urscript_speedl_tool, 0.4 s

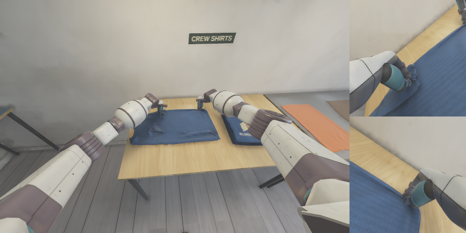R 236 723 833, -1 100 0, -8 0 100, 0, tips 20 48 154, 32 61 154, 5 62 154. L -125 700 742, 0 100 1, -10 1 -100, 0, tips 21 -53 151, 29 -71 154, 6 -68 152. Base. Head -5 45. Camera 745, 0 71 71, 100 0 0

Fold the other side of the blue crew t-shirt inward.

speedl(in_tool([0.000, 0.000, 0.000, 0.00, 0.00, 0.00]), a=5) # right
rq_move(255) # right
set_thumb([0.000, 0.000, 0.000]) # right
set_index([0.000, 0.000, 0.000]) # right
set_middle([0.000, 0.000, 0.000]) # right
speedl(in_tool([-0.001, 0.005, -0.030, 0.00, 0.00, 0.00]), a=5) # left
rq_move(255) # left
set_thumb([0.000, 0.000, 0.000]) # left
set_index([0.000, 0.000, 0.000]) # left
set_middle([0.000, 0.000, 0.000]) # left
set_base([0.000, 0.000, 0.000])
set_head([0.00, 0.00])
